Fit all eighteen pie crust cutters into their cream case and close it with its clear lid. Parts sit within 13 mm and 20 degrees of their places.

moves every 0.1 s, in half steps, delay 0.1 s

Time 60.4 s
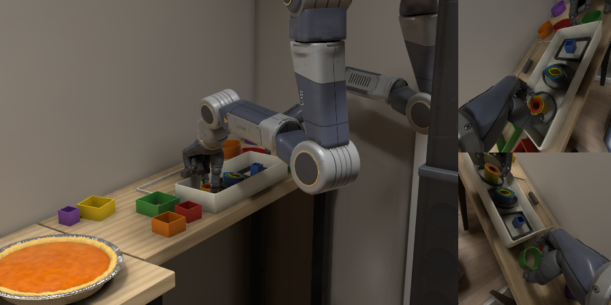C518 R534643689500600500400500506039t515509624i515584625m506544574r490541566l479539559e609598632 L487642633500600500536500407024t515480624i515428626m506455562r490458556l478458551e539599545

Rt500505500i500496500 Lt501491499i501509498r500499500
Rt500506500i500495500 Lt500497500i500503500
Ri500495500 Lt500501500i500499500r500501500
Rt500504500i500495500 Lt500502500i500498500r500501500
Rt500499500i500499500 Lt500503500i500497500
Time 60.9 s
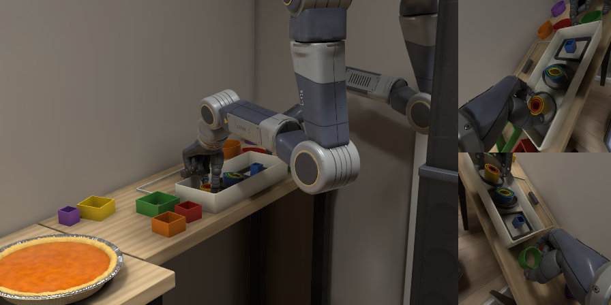C518 R534643689500600500400500506032t515514624i515580626m506544574r490541566l479539559e609598632 L487642634500600500536501407026t514481624i515426626m506455562r490458556l478458551e539599545

Rt501503500i501496500m500500499 Lt500504500i500496500
Rt501508499i501492499m500500497r500500497l500500498 Lt500503500i500496500m500501502r500500501l500501501
Rt500512499i501489499l501500497 Lt500501500m500501506r500502503
R501494499t500511499m500500497r500500497 L500496497r500501506l501502505
R501476499t500513498i501488498m500500497r500500497l501501497 L500478497m500500506r500501504l501501504
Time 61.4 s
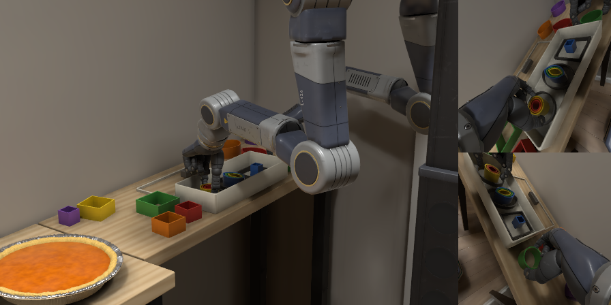C518 R534643689500600500400500506031t515515624i515578625m506544572r490541563l479539558e609598632 L487642634500600500536500407031t514485624i515422626m506456565r490459557l478459552e539599545

R501456499t501512498m500500497 L500460497m500500506r500500503
R500440497m500500497r500500497l500500498 L496454496500498500500r500500502l501501503
R496436493m500500497r500500497l500500498 L486460491500494500500m500500503
R482454479 L461476483501488499500r500500502l500501502
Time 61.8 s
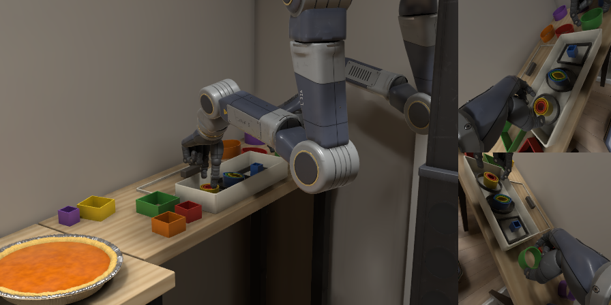C518 R534635689500600500400500506030t515515624i515577625m506544568r490541560l479540555e608599632 L487635633500600501536501407031t514485624i515421626m506456573r491460562l479461556e539599546

R466476460m500500497r500501498l500501498 L435490474503482500500r500500502l500500502
R455492443 L418498468503480503500
R448498436 L411500464503480503500r499500502
R445498433m500501498r499501499l500501499 L411498464504478501500
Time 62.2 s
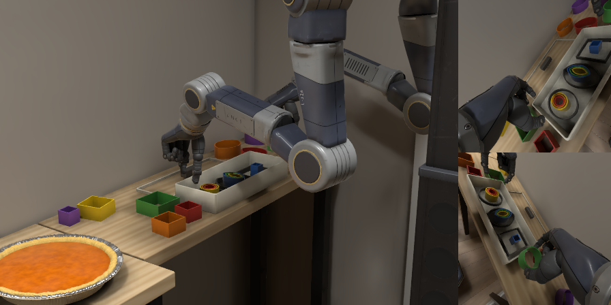C518 R527628681500600500400500507030t515515624i515577625m507544565r490541557l479541552e608599633 L474632628499600502547502412031t514485624i515421626m506456574r491460565l479461559e538600551

R444498432 L411500464503478503500r500500501
R444500432 L411500464503480503500e483498554
R445500433 L410498463503480503500
R447498435 L413498466503480503500
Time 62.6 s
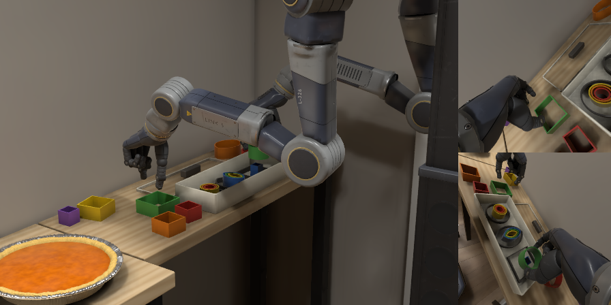C518 R515628666500600500400500507031t515515624i515577625m507545563r490542557l478542551e608599635 L454632620497600504561505421031t514485624i515421626m506456574r490460566l479461559e535600560

R445498433 L410498463501478504500
R447500432 L410500466501478504500
R445498433 L411500464501478504500
R445498433 L417498467501478504500
